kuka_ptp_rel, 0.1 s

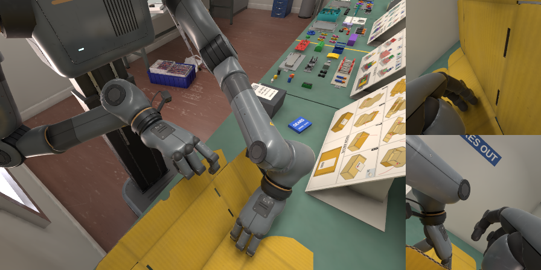R joints -6 24 -48 127 -42 -64 59, 468 -67 996, 49 1 -87, 87 1 49, 33, tips 17 13 109, 27 81 113, 6 44 75, -13 40 67. L joints 43 9 -39 58 66 -64 -59, 590 -35 818, 1 -1 -100, -4 100 -1, 72, tips 16 -2 123, 27 -89 125, 6 -91 124, -17 -91 121. Torso joints 739. Base. Camera 636 -210 1347, -49 47 -73, 74 67 -6

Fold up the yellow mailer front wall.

R: PTP_REL {A1 3.28, A2 -0.99, A3 1.53, A4 -1.99, A5 2.77, A6 -0.50, A7 -1.19}
R: GRIP(32.2)
L: PTP_REL {A1 -0.14, A2 0.13, A3 -0.01, A4 0.42, A5 -0.10, A6 -0.09, A7 0.21}
L: GRIP(71.3)
